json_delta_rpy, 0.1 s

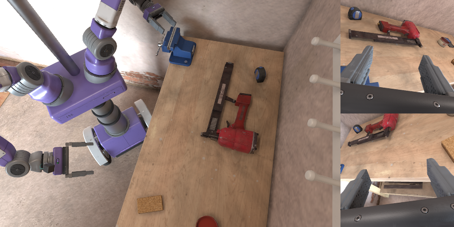R 454 -69 261, 29 84 -45, 84 -45 -30, 94. L 47 495 252, 93 26 -27, 33 -90 28, 78. Camera 796 155 1084, -38 14 -91, 49 87 -8

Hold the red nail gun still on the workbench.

{"right": {"position": {"x": 3.2, "y": 17.2, "z": 0.1}, "rotation": {"roll": -0.2, "pitch": -0.9, "yaw": -0.3}}, "left": {"position": {"x": 18.4, "y": 3.3, "z": -0.5}, "rotation": {"roll": 2.4, "pitch": 2.2, "yaw": -2.1}}}
